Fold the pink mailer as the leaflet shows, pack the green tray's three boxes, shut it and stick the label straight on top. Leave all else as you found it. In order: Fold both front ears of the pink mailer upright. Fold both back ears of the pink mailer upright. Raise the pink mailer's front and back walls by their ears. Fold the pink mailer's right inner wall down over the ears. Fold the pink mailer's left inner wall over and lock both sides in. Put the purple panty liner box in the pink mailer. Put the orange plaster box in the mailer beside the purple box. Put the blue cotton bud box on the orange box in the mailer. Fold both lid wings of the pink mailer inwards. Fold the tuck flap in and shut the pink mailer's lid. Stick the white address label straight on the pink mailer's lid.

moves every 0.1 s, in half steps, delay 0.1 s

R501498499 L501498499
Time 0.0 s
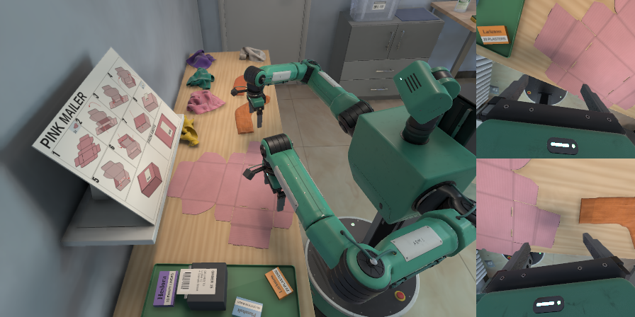C544 R510695517500600501474499597110e579668574 L520690400500600499475501597110e555647315

B499496495
B497485483
B494471466
L504498510 B491458451
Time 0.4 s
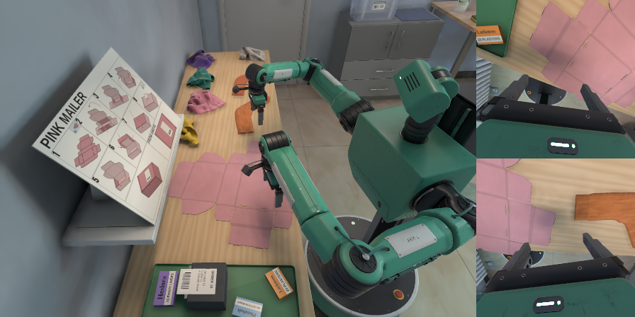C544 R512695522500600501476499597110e582668578 L519690404500600500477500597110e553647319

B489449441
R504500504 B487444435
B487444433
B487447436
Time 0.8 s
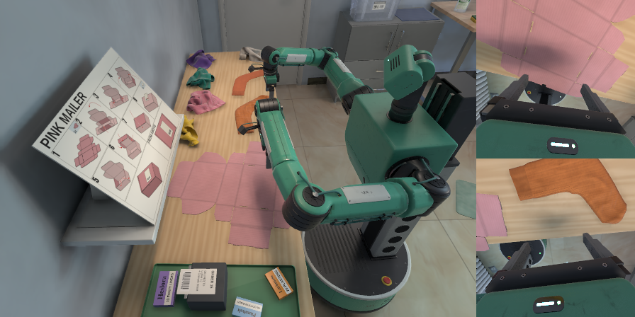C544 R534696571501600500496500600110e609668608 L518690455500600499496501600110e536647358

B489455446
B492465458
B496479474
hold
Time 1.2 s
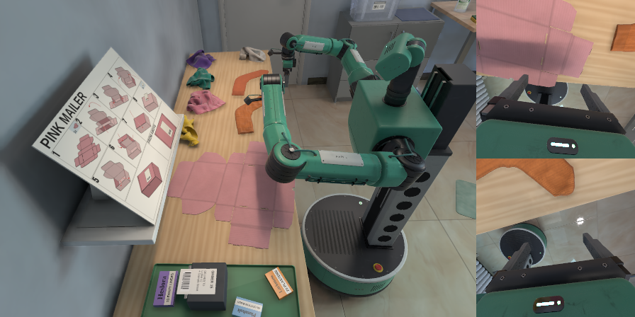C544 R558696605500600500511500599110e640668631 L525690492500600499511501599110e527647396

hold
hold
hold
hold
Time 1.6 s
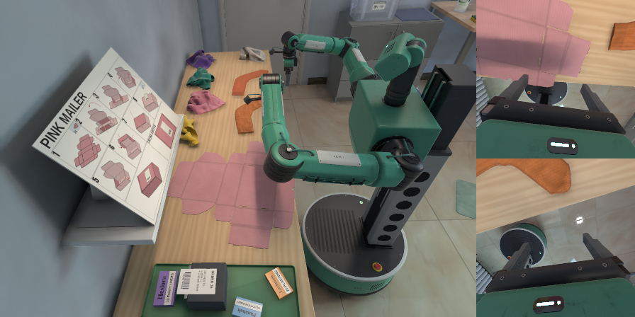C544 R558695604501600501511499599110e643667633 L524690491500600500512500599110e526648400

hold
hold
hold
hold
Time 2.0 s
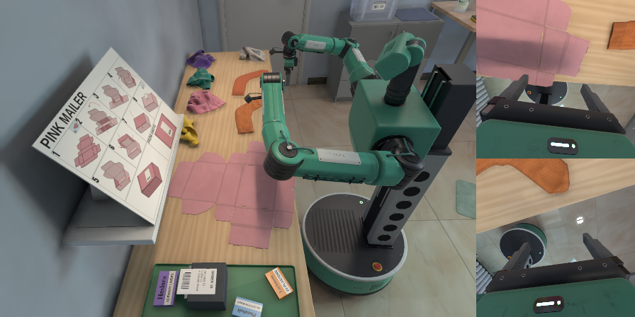C544 R559695605500600500512500599110e643668633 L525690492500600499512501599110e526647400

hold
hold
L504498499501498499500
L510500502504496496500
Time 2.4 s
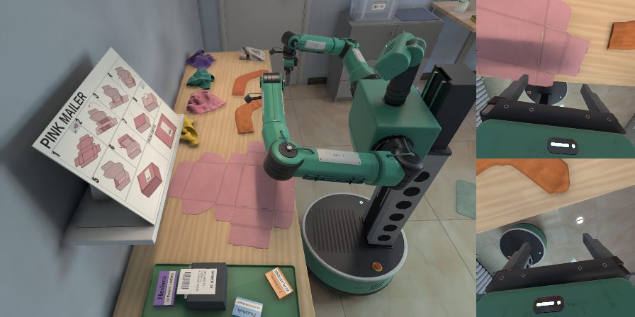C544 R558695605500600500511500599110e643668633 L525690493500600499512501599110e526647400

L515500507509494492500e500502494
L524498513512492486500e500502494
L531496518517488481500e500504489
L536494524520486475500e499510487
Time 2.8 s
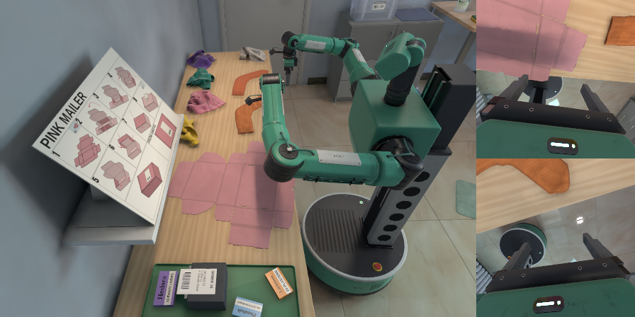C544 R558695605501600500511500599110e643668633 L529690495508599507506493600110e526648399

L542488527522482471500e499512484
L547482532525476465500e499514482
L550472535528472460500e501512477
L551460537528468454500e501514475
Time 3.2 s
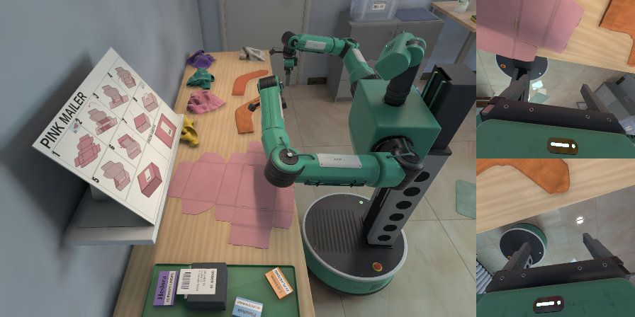C544 R558695605500600500511500599110e643668633 L538688502528592526487476596110e526650395

L548448539528464446500e501518475
L543436539527458438500e502518470
L532422539527456433500e504516466
L519410537526454426500e504520466
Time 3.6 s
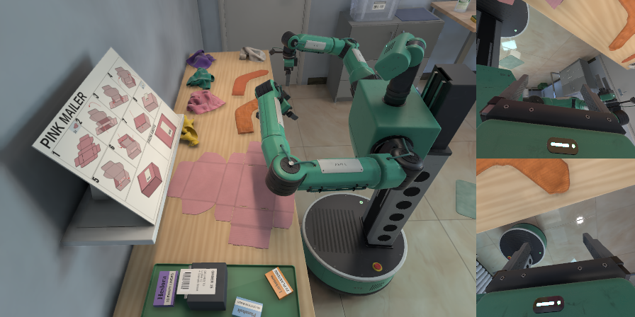C544 R558696605501600500512500599110e643668633 L547676511550567555449472581110e527652389

L499402531523450420500e504526466
L478396523519448413500e505526465
L454392516518446406500e508522459
L429400507515446400500e508526462
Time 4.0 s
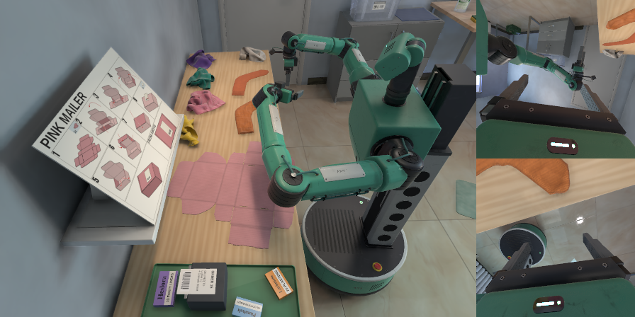C544 R558695605500600500511500599110e643668633 L545654518552523583415506552110e528656382

L408416496514446396500e510526461
L389434482511446390500e511524462
L372458467510448386500e512526461
L364484453509448384500
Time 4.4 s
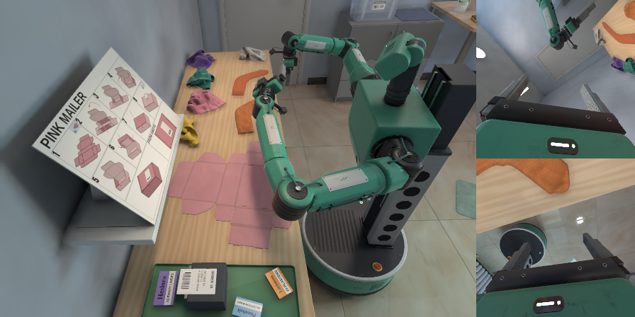C544 R558695605500600500512500599110e643668633 L524638517516487598431569521110e530660373

L363512437509448384500
L369536420509448384500
L387558404509448384500e525518448
L405572389510448386500e530520444
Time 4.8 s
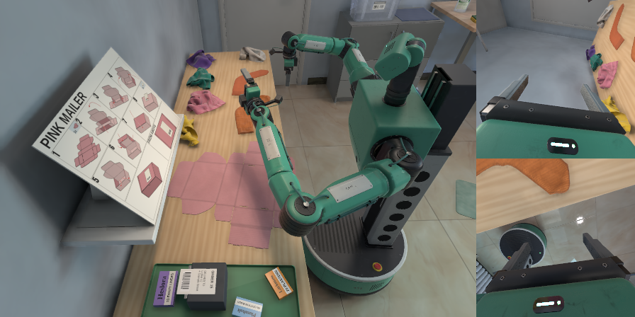C544 R558695605501600500511500599110e643668633 L495643502465490593504599512110e534663363

L431582375510448391500e534520443
L457586364510446394500
L487582361510448400500
L512580359508448407500e548506440
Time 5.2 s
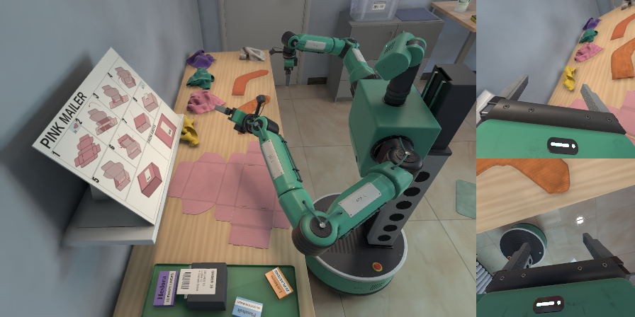C544 R558695605500600500511500599110e643668633 L481659479439521576563572530110e542667350

L535576359507448411500e551506443
L556570367505450418500e554508443
L573560376501454425500e554504449
L584552385496456429500e551502455
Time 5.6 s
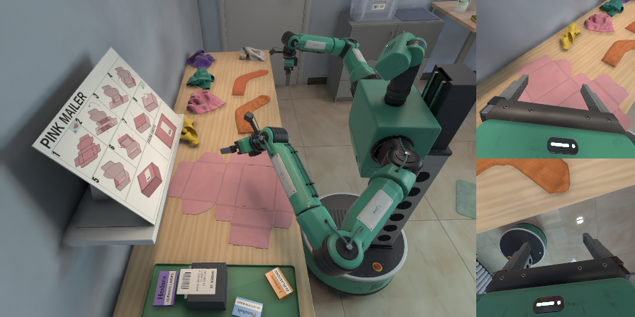C544 R558695605500600500512500599110e643668633 L490677446443564551574514565110e554669336

L592544393493458435500e549502459
L595536402493462440500e548500466
L596528409491466447500e548500469
L594518419489470453500e542504471
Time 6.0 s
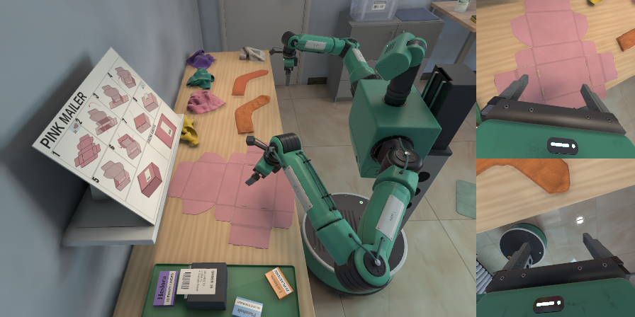C544 R559695605501600500511500599110e643668633 L509687423466588534551487585110e566669327

L588512427488474459500e537504478
L579508438488478464500
L571504447488482470500
L559498455489484474500
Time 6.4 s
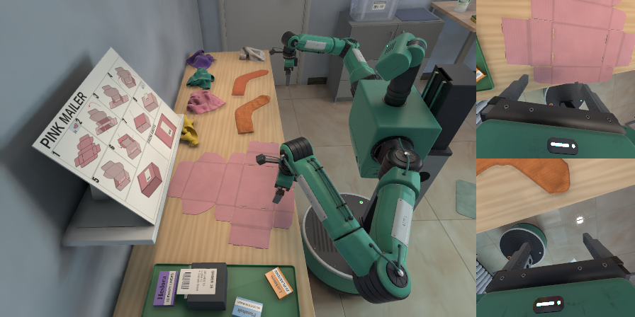C544 R559695605501600500511500599110e643668633 L528689408489597521529483594110e576670321

L549498465491488479500
L539498471492492486500
L527498479493494490500
L514496489497496494500
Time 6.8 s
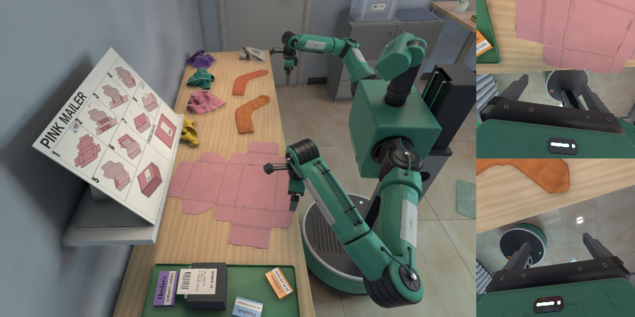C544 R558695605501600500511500599110e643668633 L537689401501599514518486597110e581669318

L507498496
hold
hold
L500498500
hold
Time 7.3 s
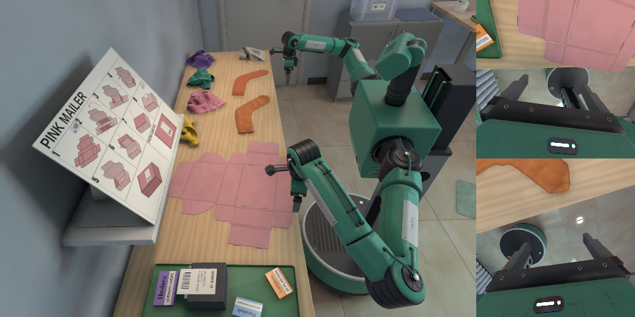C544 R558695605501600500512500599110e643668633 L539689400502599514517486598110e582669318

hold
hold
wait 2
R496508455 L496518498
R488518409499502501500 L490536495
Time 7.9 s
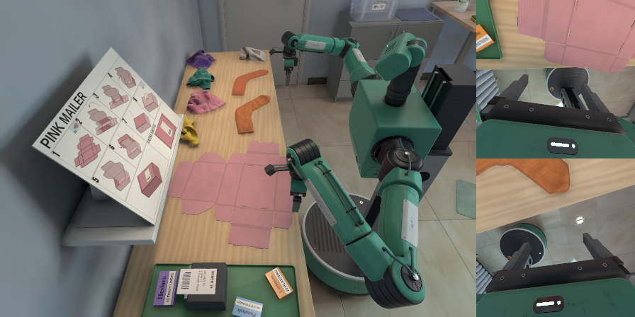C544 R558696604500600500512500599110e643668633 L538689400502599514517486598110e582669318

R486522389497502500500e458456499 L486546494
R486520389496500501488e445458494 L487546495499500501483
R486522389496500501500 L489544497
R484520391496502501473 L487544498499500501472
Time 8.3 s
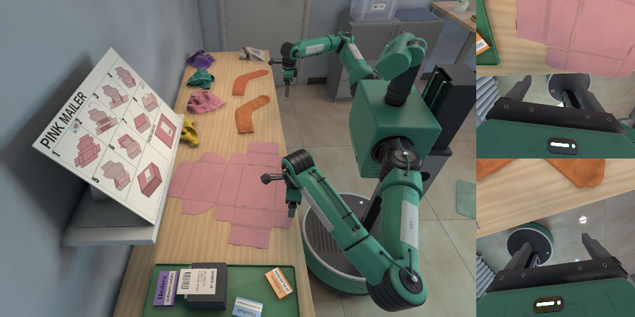C544 R555701581500600499512501599098e634659632 L535700399502599513517487598093e583671317

R483520389493502501500 L487544498497500500500
R482522391493502501479e417446474 L487544498496500501478
R483526392493502501500e413444467 L487544498
R486528392496502501492e408448461 L489544500499500501500
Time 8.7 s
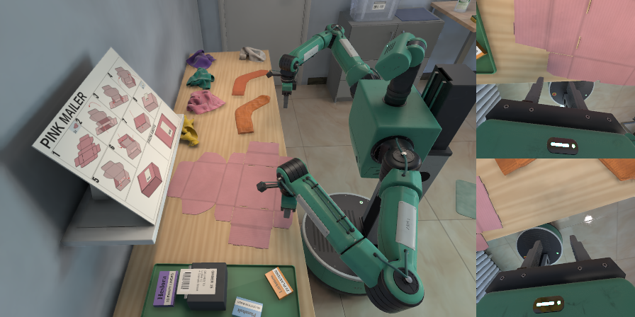C544 R551706558500600496514504599058e618647628 L532710399502599511517489598050e583673317

R487530391496502501500e402454452 L492544500499500501500
R487530391496502501500e401462448 L490544501499500501500
R487530394496502501500e400468438 L492544500497500500500
R489530395e399474431 L493542501
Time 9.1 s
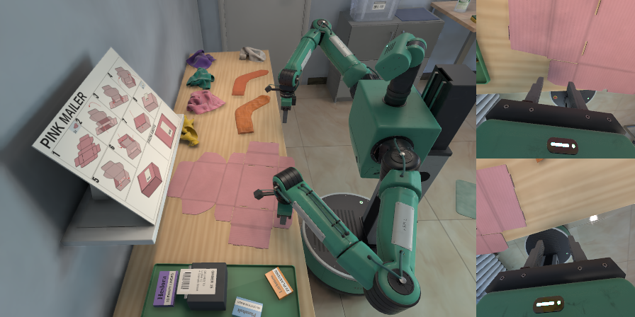C544 R548713534499600493516507599050e597637618 L530720399501600510517490598050e582676318

R487528394e399478422 L497538500
R489526392496500501500e405482414 L500532500
R487526391 L500524500
R487526394499502501500 L501516501
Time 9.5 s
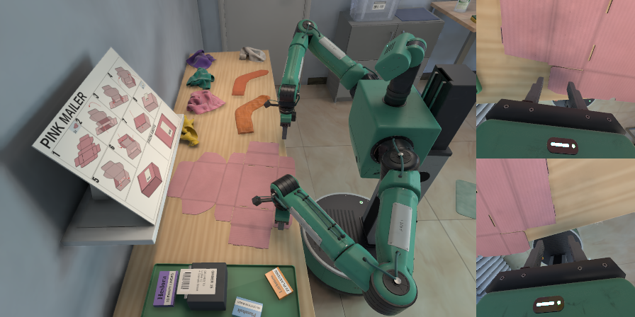C544 R545719512499600492516508598050e576632601 L529728399502600509517491598050e582678318

R487530394 L501512501
R488530401e429508402 L503512500
R493532438e455510435 L501514501
R496532476e475516471 L501512501
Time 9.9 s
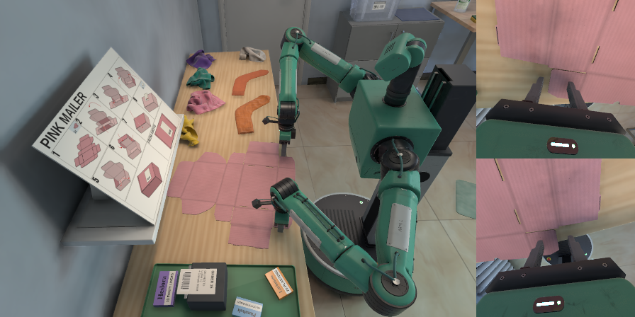C544 R542726490499600492517508598050e558632580 L529732399502600509517491598050e582679318

R500534497e485520490 L503510503
R501530501e489518494 L503510503
R501518501 L503512503
hold
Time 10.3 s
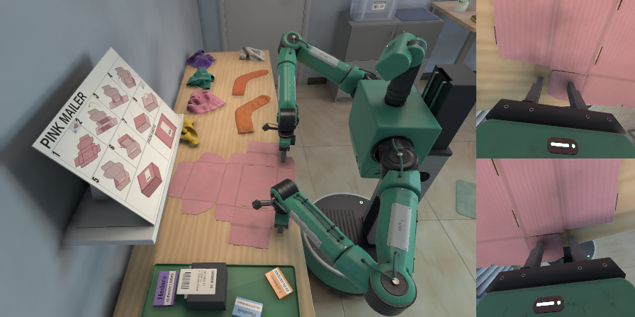C544 R542732489498600492517508598050e554635575 L529733399501600508517492598050e582679318

L503510503501500499500
hold
R501508499 L503510506
R502506484 L507506516
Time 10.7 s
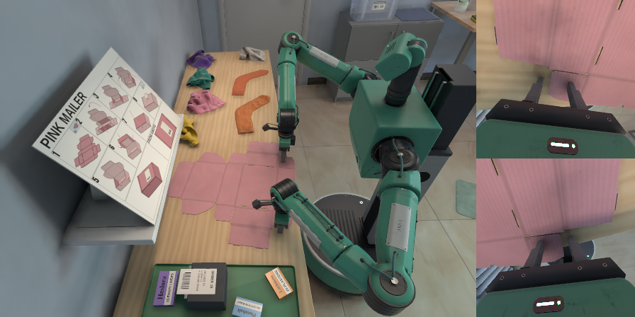C544 R542732489498600493517508598050e554635575 L529733399501600507517493598050e581679318

R502504470497502500500 L509504527
R501502469 L508502528
R501500480 L507500521
R502488490 L505488514
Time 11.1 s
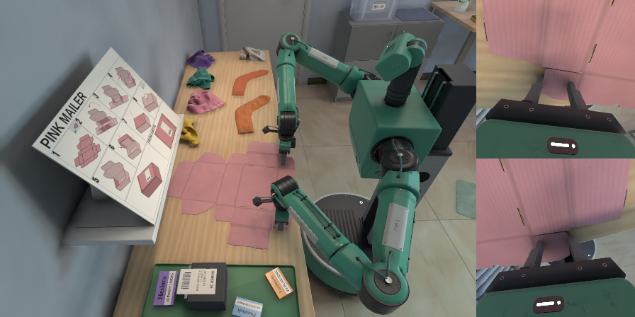C544 R542732485499600494518506598052e552635571 L529733402501600506517493598051e579680320

R502474490 L505474514
R500464486497498500500 L507464519501500501500
R500462483503498500500 L507464521497500500500
R498462477503500500500e499476473 L506464527496502501500
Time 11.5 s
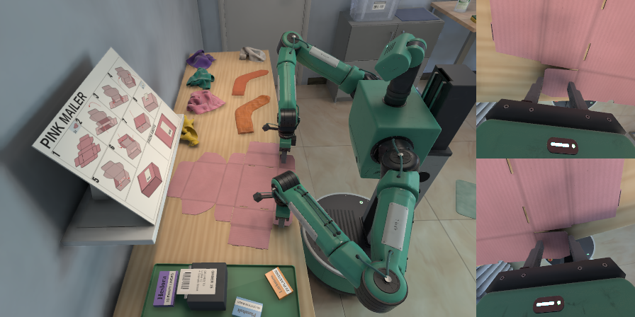C544 R542727484499600496517504598052e553633571 L530728402501600504517496598051e578679320

R498466480503500500500 L506468524499502501500
R504488513493500501500 L500490492507500499500
R509514547483500502500 L493516457517500498500
R510538546479500504500 L494536462520500498500
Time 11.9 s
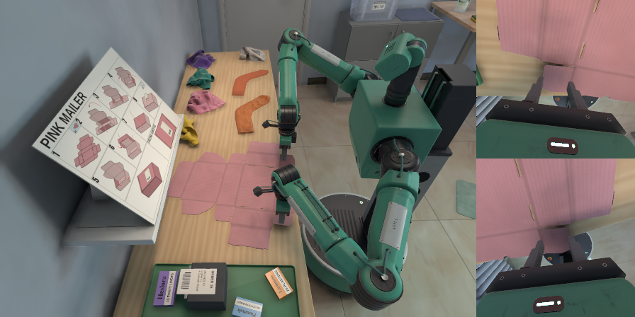C544 R542723483499600497517503598050e554629569 L530723403501600503517497598050e575678321

R507550516482500504500e503540541 L502548487517500498500
R499538484489500503500 L504538516511500497500
R492516469 L505516531
R496494476499500501500 L506492527503500500500
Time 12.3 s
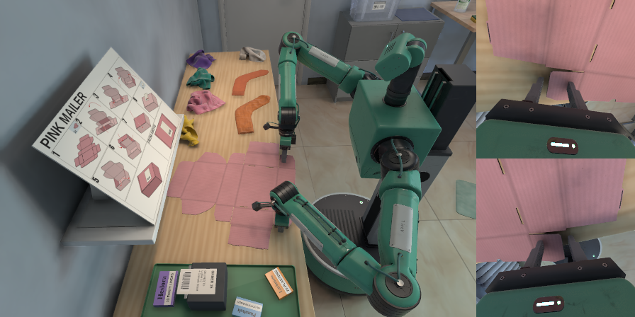C544 R543731487497599485517516597050e556636579 L529732400503599515517485597050e584679317

R500480486496500501500 L505480517506500500500
R499464487489500503500 L505464517510500499500
R498454480484500504500 L506454524513500499500
R497452467489500503500 L509452536510500499500
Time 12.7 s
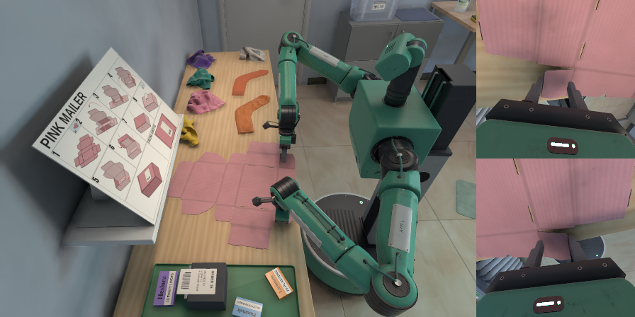C544 R541726483497598480517520596051e555636578 L530727404504598520517480597050e582679318

R495454457e495480474 L510454546507500499500
R493462446e487480457 L511464555
R492474439496500501493e480490450 L513476563503502500493
R490490437e476500448 L514490567
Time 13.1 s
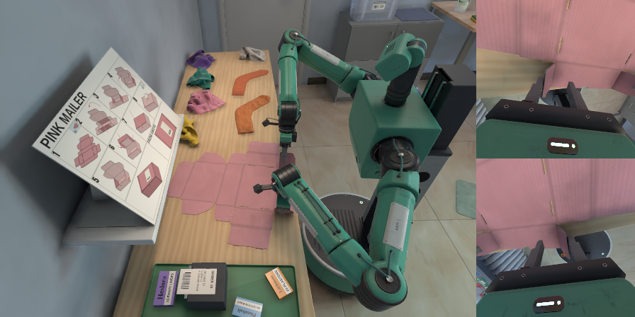C544 R540718473496597477517523596048e555632574 L531718413504597524517476596050e577679320

R490508437496500501488e473510446 L512508568504500499486
R492530442489500503500e473526457 L513530560510500499500
R494544450484500504494 L509544550516500499494
R497554467486500502500 L508552537513500499500
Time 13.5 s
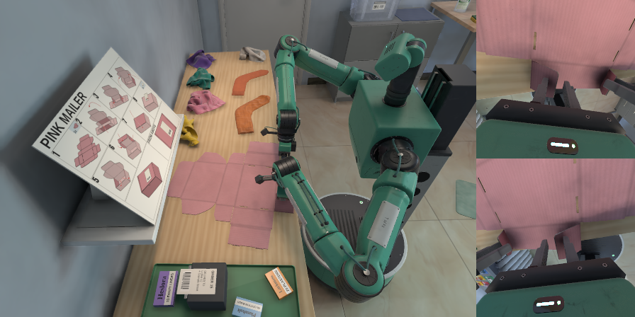C544 R537721460495596472517529594026e549634563 L534722427505596528517471594026e567682326

R498552480 L506552524507500499500
R500532492496500501500 L504532513504500499500
R501510499
hold
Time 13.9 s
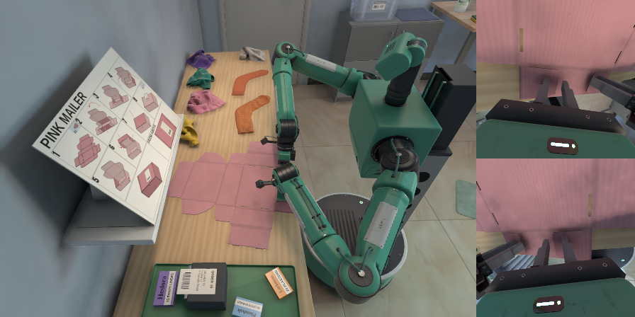C544 R537729456494594467516534593026e546640560 L534730431506594533517466593026e567686327

hold
R505468520 L499468484e512482489
R509428538 L495428463e526464475
R511404547 L497402456e529458475
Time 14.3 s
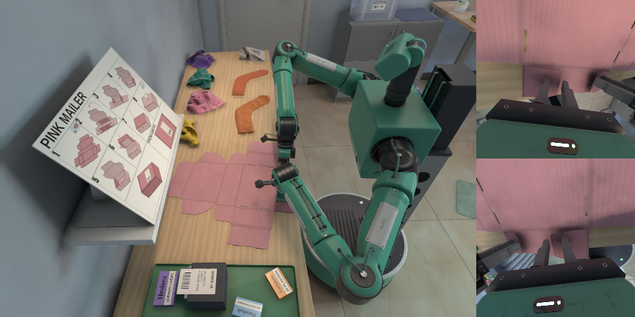C544 R537725459494594467517534593026e547639562 L534726428506594533517466593026e568685326

R507408545500498500504 L491404462499500501507
R470442553510498499500 L453442468489500503500
R431482560521500499517e508492512 L413484472479500504517
R413512563526500498500e496502493 L395514473476500504500
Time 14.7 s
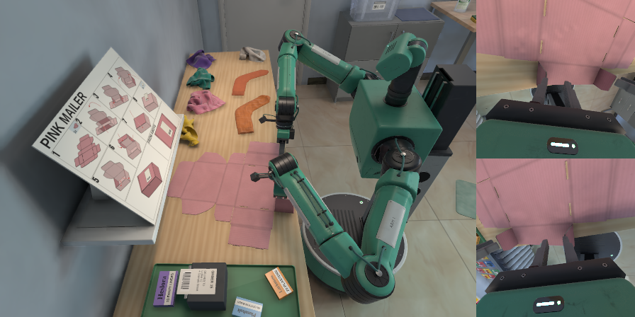C544 R536710468494595469516531594030e554632573 L529710420505595531517469594033e570678324

R412526561523500498503e490514493 L395526470479500504500
R416530560516500499500e487526498 L400532473484500504500
R418530559510502499500e487532504 L399532478490500504500
R416534557507502499500e486536502 L397534479491498503500
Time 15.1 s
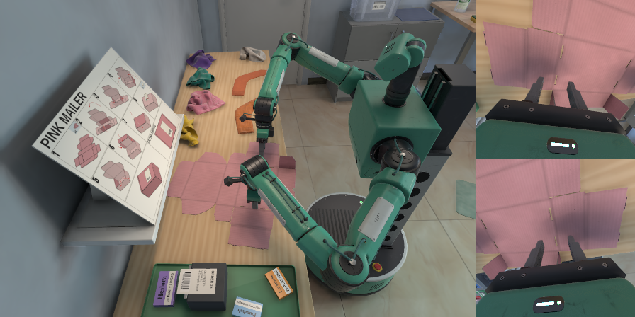C544 R514715482496599485516515597050e553635573 L504716413503599516517484597050e559679332

R415538556507500499500e484540498 L397536479491500503500
R417542554507500499500e482544492 L399540480491500503500
R425544549507502499500e482540487 L407542483493500504500
R457540530e485530487 L444540490
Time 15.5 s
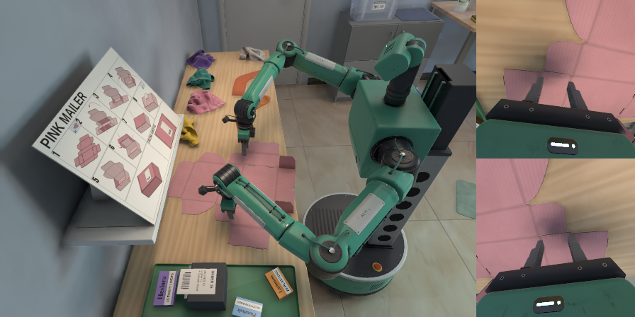C544 R495724494498599490517510598050e550643573 L481724409503599510517489598050e550681341

R487534512 L479538495497500503500
R501530501 L499534499
R503528500500500500500 L501530501
R501518501 L501518501
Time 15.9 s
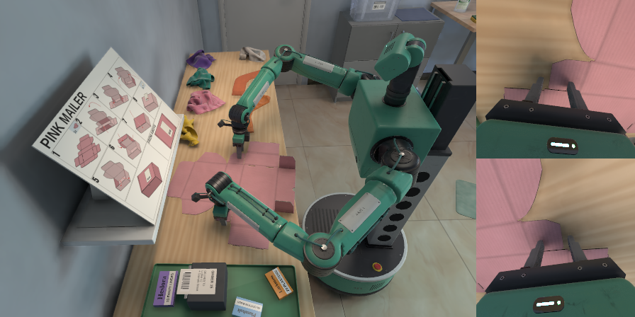C544 R492732496498600491518509598050e548648572 L476732408502600509518491598050e548684344

hold
hold
R499506487 L501504516
R495504474 L502504528
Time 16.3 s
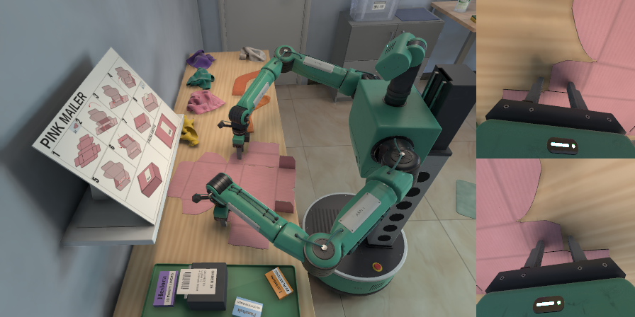C544 R491732496499600492518508598050e547649571 L476733408501600508517492598050e548684344

R495502472 L502502528
R498498480 L502500520
R499486487 L502488514
R500474486 L504474516
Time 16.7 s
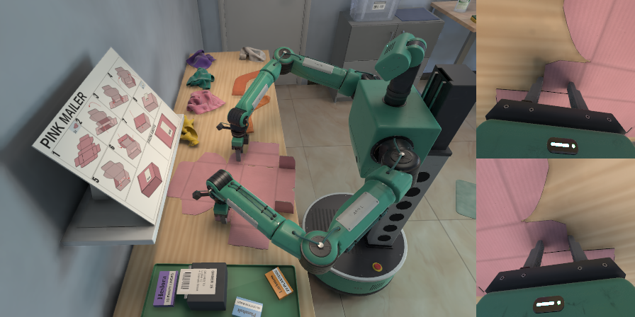C544 R490732493499600494518506598051e546649568 L476733411501600507517493598051e546685346

R502462484499498501500 L507462519500502500500
R503460480503498500500 L508460523496502501500
R501460475504500499500 L509462527496500501500
R501466477503500500500 L506468524497500500500e485484517
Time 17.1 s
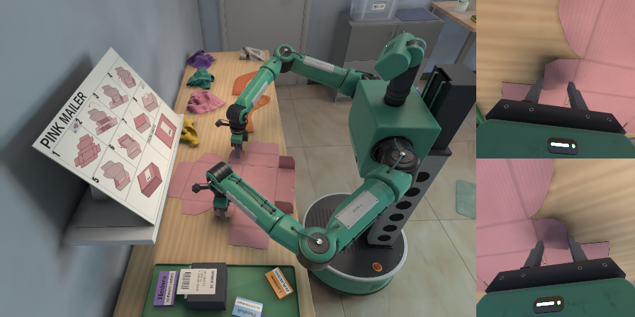C544 R490725492500600497518503598051e546646566 L476726413500600503517497598051e545682347

R507488510493500501500e508494517 L500490492506500497500e503492494
R512514544484500504500 L494514459516500496500
R509538544480500505500 L494538459520500498500
R505550517482500504500 L500548486518500499500
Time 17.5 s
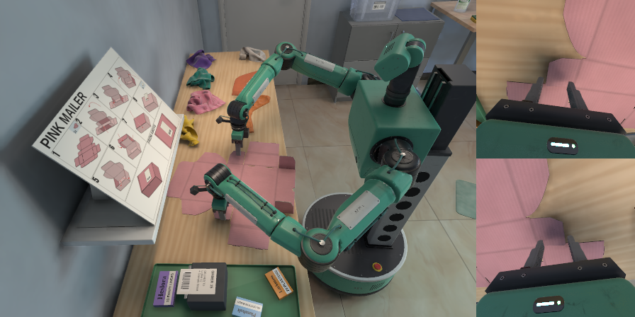C544 R491725496498600492518508598050e548644569 L476726408502600509517491598050e546680346

R499538487487500501500 L504538516510500499500
R497514470 L506514533504500499500
R498492474 L508492528503500500500
R502478484496500501500 L507478516506500500500
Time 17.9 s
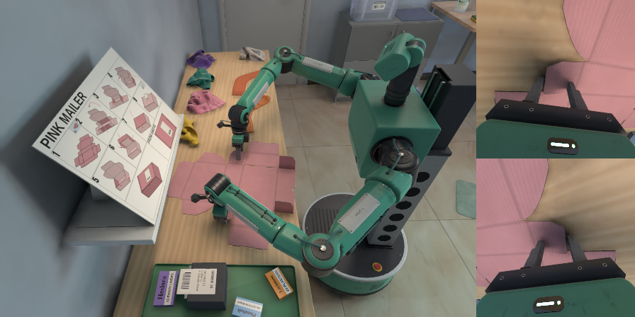C544 R491731493498599485517516597050e548650573 L476732412503599516517484597050e548685344

R499464484489500503500 L504464516510500499500
R499456479484500504500 L506456524513500499500
R497452467489500503500 L509452536510500499500
R494454456e492484472 L510454546507502499500
